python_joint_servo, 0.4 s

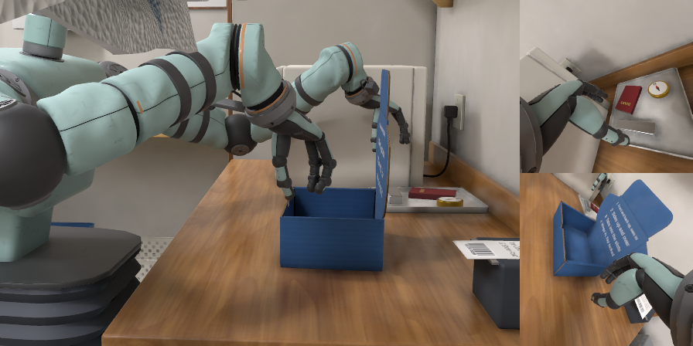R joints 64 74 -32 121 106 -78 38, 499 -179 132, 6 6 -100, 71 70 8, 29, tips 13 18 104, 18 60 105, 4 60 105. L joints 63 48 -14 89 65 -127 104, 652 360 126, 16 1 -99, -72 -68 -12, 76, tips 13 5 104, 18 -83 106, 3 -84 105. Torso joints 178. Base. Camera 546 -1027 298, -12 98 -17, 99 12 0
right.servo_j([1.123, 1.298, -0.564, 2.104, 1.848, -1.361, 0.655])
right.gripper.move(0.029)
right.move_thumb(0.013, 0.018, 0.104)
right.move_index(0.018, 0.060, 0.105)
right.move_middle(0.004, 0.060, 0.105)
left.servo_j([1.098, 0.835, -0.240, 1.556, 1.139, -2.213, 1.815])
left.gripper.move(0.076)
left.move_thumb(0.013, 0.005, 0.104)
left.move_index(0.018, -0.083, 0.106)
left.move_middle(0.003, -0.084, 0.105)
torso.move(0.178)
base.move(0.000, 0.000, 0.000)

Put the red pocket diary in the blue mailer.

right.servo_j([1.123, 1.299, -0.564, 2.105, 1.847, -1.361, 0.655])
right.move_middle(0.004, 0.061, 0.105)
left.servo_j([1.222, 0.757, -0.287, 1.242, 0.941, -2.072, 1.937])
left.gripper.move(0.079)
left.move_thumb(0.013, 0.007, 0.104)
left.move_index(0.018, -0.085, 0.105)
left.move_middle(0.003, -0.085, 0.105)
